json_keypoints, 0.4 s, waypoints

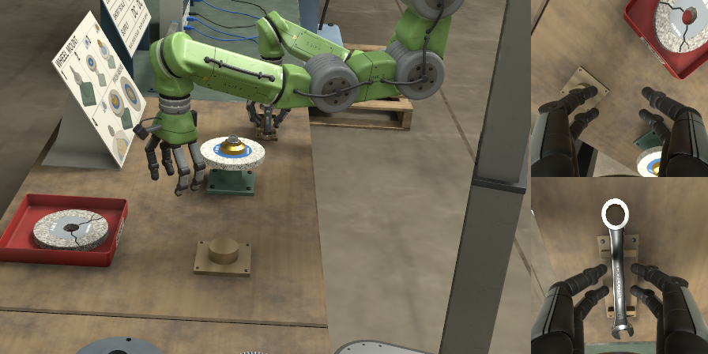R 493 -189 32, 0 1 -100, 96 27 0, 32, tips 18 -24 146, 18 24 146, -18 24 146, -18 -24 146. L 497 442 152, 0 0 -100, 85 -52 0, 61, tips 19 39 146, 18 -39 146, -18 -39 146, -18 39 146. Base. Camera -59 1766 895, 24 -86 -45, -95 -30 6
{"right": {"points": [493.3, -190.2, 151.6, 467.7, -196.4, 31.7, 517.8, -182.5, 31.5], "thumb": [18.3, -24.4, 145.9], "index": [18.4, 23.6, 145.8], "middle": [-18.4, 23.6, 145.8], "ring": [-18.4, -24.2, 146.3]}, "left": {"points": [497.1, 442.1, 271.5, 531.7, 420.4, 151.6, 462.2, 462.9, 151.5], "thumb": [19.0, 38.6, 146.1], "index": [18.4, -38.8, 146.1], "middle": [-18.4, -39.1, 146.4], "ring": [-18.4, 38.6, 146.3]}, "base": [0.0, 0.0, 0.000]}

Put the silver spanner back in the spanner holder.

{"right": {"points": [494.5, -189.6, 192.5, 468.3, -195.9, 72.6, 519.4, -181.7, 72.4], "thumb": [18.3, -24.7, 145.8], "index": [18.4, 23.9, 145.7], "middle": [-18.4, 24.8, 146.9], "ring": [-18.4, -24.6, 146.2]}, "left": {"points": [497.4, 441.9, 271.1, 531.7, 420.4, 151.0, 461.8, 463.1, 151.3], "thumb": [19.0, 38.8, 146.1], "index": [18.4, -39.2, 146.1], "middle": [-18.4, -38.4, 146.4], "ring": [-18.4, 38.9, 146.3]}, "base": [-0.2, -0.2, 0.000]}
